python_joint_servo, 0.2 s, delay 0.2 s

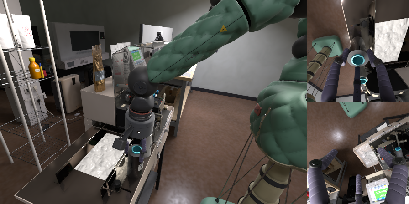R joints -11 6 23 97 -23 59 24, 471 -152 1301, 0 0 -100, 0 100 0, 102. L joints 23 47 20 60 -19 44 -81, 625 389 1031, 7 -7 -100, 94 34 4, 51. Torso joints 462. Camera 484 745 1394, 24 -87 -43, -95 -31 8
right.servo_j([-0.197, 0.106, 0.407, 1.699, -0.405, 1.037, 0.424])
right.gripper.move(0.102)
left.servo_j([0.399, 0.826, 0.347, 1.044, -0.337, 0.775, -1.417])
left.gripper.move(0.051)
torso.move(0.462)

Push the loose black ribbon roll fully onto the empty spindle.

right.servo_j([-0.197, 0.104, 0.407, 1.701, -0.405, 1.036, 0.424])
left.servo_j([0.396, 0.766, 0.361, 1.096, -0.337, 0.772, -1.411])
left.gripper.move(0.041)
